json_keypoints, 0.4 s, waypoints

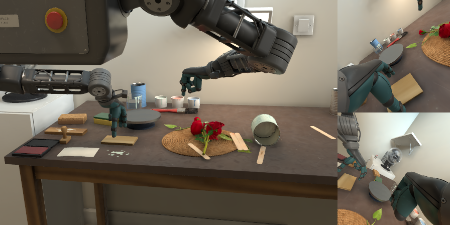R 568 -227 159, 20 40 -89, 39 80 45, 0, tips 21 44 80, 18 47 124, 6 43 75, -10 40 66. L 443 0 52, 1 -1 -100, -100 2 -1, 87, tips 15 4 125, 24 -97 125, 7 -98 125, -10 -40 66. Base. Camera -791 -404 502, 94 17 -29, 17 -99 -2
{"right": {"points": [543.9, -275.4, 266.3, 564.2, -235.1, 154.7, 572.1, -219.1, 163.7], "thumb": [21.3, 43.8, 80.3], "index": [17.6, 47.4, 124.4], "middle": [5.9, 43.2, 74.8], "ring": [-9.7, 40.1, 65.8]}, "left": {"points": [442.2, 0.8, 171.6, 389.7, 1.0, 51.2, 496.7, -0.8, 52.1], "thumb": [15.1, 4.4, 124.5], "index": [23.9, -97.4, 125.1], "middle": [6.5, -98.0, 125.0], "ring": [-10.2, -40.1, 66.3]}, "base": [0.0, 0.0, 0.000]}

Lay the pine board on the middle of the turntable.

{"right": {"points": [543.9, -275.2, 266.1, 564.2, -234.8, 154.5, 572.1, -218.8, 163.5], "thumb": [21.3, 43.9, 80.0], "index": [16.9, 48.2, 124.3], "middle": [5.9, 43.2, 74.7], "ring": [-9.7, 40.1, 65.7]}, "left": {"points": [442.0, 0.4, 140.3, 389.7, 0.5, 19.7, 497.0, -1.3, 20.9], "thumb": [15.3, 4.7, 124.5], "index": [23.8, -97.6, 125.1], "middle": [6.8, -97.8, 124.8], "ring": [-10.2, -40.1, 65.6]}, "base": [0.0, 0.1, 0.000]}
